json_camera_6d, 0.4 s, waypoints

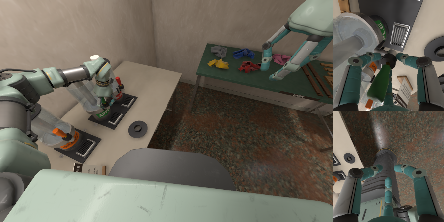R 286 -106 291, 0 59 81, 50 70 -51, 32, tips 0 -24 147, 21 12 146, -21 12 146. L -375 -44 678, -31 64 70, 89 -6 44, 41, tips 0 29 146, 25 -14 147, -25 -14 147. Base. Camera 1526, 0 -59 -81
{"right": {"position": [0.286, -0.106, 0.291], "rotation": [0.869, -0.401, 0.291, 0.495, 0.705, -0.508], "gripper": 0.032, "thumb": [0.000, -0.024, 0.147], "index": [0.021, 0.012, 0.146], "middle": [-0.021, 0.012, 0.146]}, "left": {"position": [-0.375, -0.044, 0.678], "rotation": [-0.327, -0.763, 0.558, 0.894, -0.058, 0.445], "gripper": 0.041, "thumb": [0.000, 0.029, 0.146], "index": [0.025, -0.014, 0.147], "middle": [-0.025, -0.014, 0.147]}, "base": [0.000, 0.000, 0.000]}

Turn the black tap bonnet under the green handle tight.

{"right": {"position": [0.286, -0.106, 0.291], "rotation": [0.869, -0.401, 0.291, 0.496, 0.704, -0.508], "gripper": 0.032, "thumb": [0.000, -0.024, 0.147], "index": [0.021, 0.012, 0.147], "middle": [-0.020, 0.013, 0.146]}, "left": {"position": [-0.375, -0.045, 0.678], "rotation": [-0.325, -0.764, 0.558, 0.894, -0.056, 0.444], "gripper": 0.030, "thumb": [0.000, 0.028, 0.146], "index": [0.018, -0.010, 0.147], "middle": [-0.018, -0.010, 0.147]}, "base": [0.001, 0.000, 0.000]}
